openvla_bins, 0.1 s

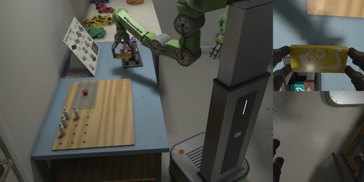R 596 -265 1800, 5 81 58, -88 31 -35, 126, tips 18 -74 147, 18 74 147, -18 74 147, -18 -74 147. L -84 -233 1610, 4 81 58, -100 8 -4, 95, tips 18 56 147, 18 -55 147, -18 -56 148, -18 56 147. Base. Camera 887, -5 -81 -58

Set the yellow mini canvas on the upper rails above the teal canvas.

128 128 128 128 128 128 255 128 128 128 128 128 128 128 128 128 128 128 128 133 112 142 128 127 127 164 128 128 128 128 128 128 128 128 128 128 128 128 128 128 128
